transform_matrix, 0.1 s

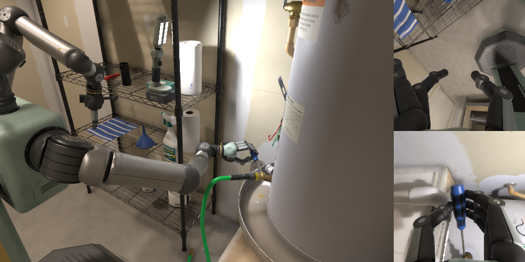R 778 -479 685, 63 -76 -16, 15 -9 99, 18, tips 0 -19 144, 23 17 146, 0 17 146, -23 18 146. L 383 106 866, 1 32 -95, -55 -79 -27, 45, tips 0 33 145, 23 -103 129, 0 -30 146, -23 -101 131. Camera -195 -815 1355, 73 49 -48, 55 -83 0
right matrix: 0.763 0.149 0.629 0.778 0.644 -0.086 -0.760 -0.479 -0.059 0.985 -0.162 0.685; gripper: 0.018; thumb: 0.000 -0.019 0.144; index: 0.023 0.017 0.146; middle: 0.000 0.017 0.146; ring: -0.023 0.018 0.146
left matrix: 0.835 -0.551 0.013 0.383 -0.526 -0.790 0.315 0.106 -0.163 -0.270 -0.949 0.866; gripper: 0.045; thumb: 0.000 0.033 0.145; index: 0.023 -0.103 0.129; middle: 0.000 -0.030 0.146; ring: -0.023 -0.101 0.131

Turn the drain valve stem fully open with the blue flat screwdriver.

right matrix: 0.773 0.224 0.594 0.774 0.633 -0.193 -0.750 -0.484 -0.053 0.955 -0.291 0.685; gripper: 0.003; thumb: 0.000 0.010 0.129; index: 0.023 0.001 0.140; middle: 0.000 0.001 0.140; ring: -0.023 0.001 0.140
left matrix: 0.835 -0.551 0.014 0.382 -0.526 -0.790 0.316 0.106 -0.163 -0.271 -0.949 0.866; index: 0.023 -0.102 0.130; ring: -0.023 -0.104 0.128
